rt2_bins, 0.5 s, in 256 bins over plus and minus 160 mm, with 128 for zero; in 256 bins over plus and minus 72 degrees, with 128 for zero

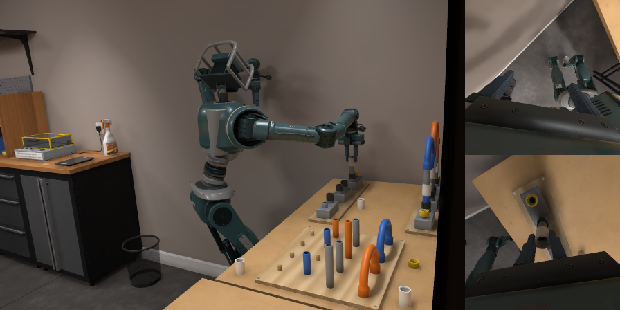R 572 -199 143, 1 -1 -100, 47 -88 1, 27. L 302 269 412, 0 -1 -100, -27 -96 1, 110. Base. Camera -539 -1703 585, 32 92 -21, 94 -34 -8

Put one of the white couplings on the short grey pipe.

0 128 128 116 128 128 128 253 128 128 128 128 128 128 0 128 128 128
